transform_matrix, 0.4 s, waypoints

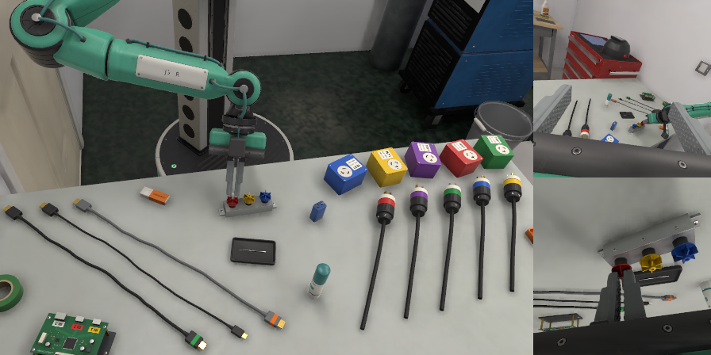R 467 -505 60, 35 -45 -82, 78 63 0, 5. L 603 71 464, 25 -97 -7, -95 -26 17, 110. Camera 823 -943 745, -36 56 -75, 76 64 11
right matrix: -0.517 0.780 0.353 0.467 0.640 0.626 -0.446 -0.505 -0.569 -0.005 -0.823 0.060; gripper: 0.005
left matrix: 0.182 -0.951 0.251 0.603 -0.027 -0.260 -0.965 0.071 0.983 0.169 -0.073 0.464; gripper: 0.110

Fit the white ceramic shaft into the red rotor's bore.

right matrix: -0.517 0.780 0.353 0.465 0.640 0.626 -0.446 -0.503 -0.569 -0.005 -0.822 0.064; gripper: 0.018
left matrix: 0.181 -0.951 0.251 0.603 -0.026 -0.260 -0.965 0.071 0.983 0.168 -0.072 0.464
